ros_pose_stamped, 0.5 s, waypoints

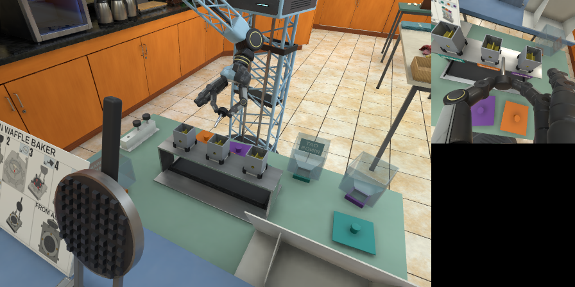R 495 247 252, 67 17 -72, 40 -91 15, 30, tips 0 -28 175, 30 98 175, 0 25 177, -30 103 173. Camera 1123 800 732, -58 -54 -61, -69 72 2
pose: {position: {x: 0.4951, y: 0.2471, z: 0.2519}, orientation: {x: -0.901, y: -0.218, z: -0.374, w: 0.006}}
gripper: {position: 0.0300}
thumb: {thumb_x: 0.0000, thumb_y: -0.0284, thumb_z: 0.1752}
index: {index_x: 0.0303, index_y: 0.0979, index_z: 0.1754}
middle: {middle_x: 0.0000, middle_y: 0.0249, middle_z: 0.1774}
ring: {ring_x: -0.0303, ring_y: 0.1029, ring_z: 0.1734}

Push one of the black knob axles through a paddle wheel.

pose: {position: {x: 0.4715, y: 0.2939, z: 0.1871}, orientation: {x: -0.867, y: -0.125, z: -0.478, w: 0.065}}
gripper: {position: 0.0153}
thumb: {thumb_x: 0.0000, thumb_y: -0.0081, thumb_z: 0.1675}
index: {index_x: 0.0303, index_y: 0.0984, index_z: 0.1752}
middle: {middle_x: 0.0000, middle_y: -0.0063, middle_z: 0.1644}
ring: {ring_x: -0.0303, ring_y: 0.1071, ring_z: 0.1706}
